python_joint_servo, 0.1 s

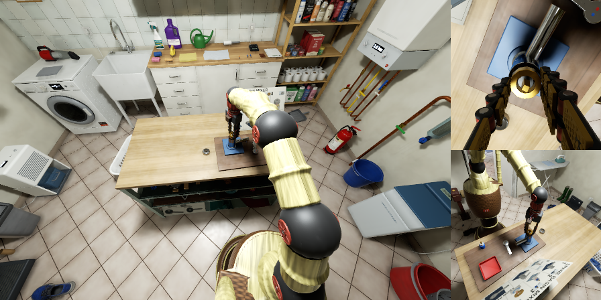R joints -23 30 34 54 0 63 -115, 697 281 1009, 0 0 -100, -67 -75 0, 40. Torso joints 255. Camera 52 209 1736, 57 11 -81, 19 -98 0
arm.servo_j([-0.400, 0.516, 0.594, 0.935, -0.005, 1.091, -2.011])
arm.gripper.move(0.040)
torso.move(0.255)

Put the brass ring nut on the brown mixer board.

arm.servo_j([-0.399, 0.513, 0.589, 0.934, -0.005, 1.100, -2.011])
arm.gripper.move(0.030)
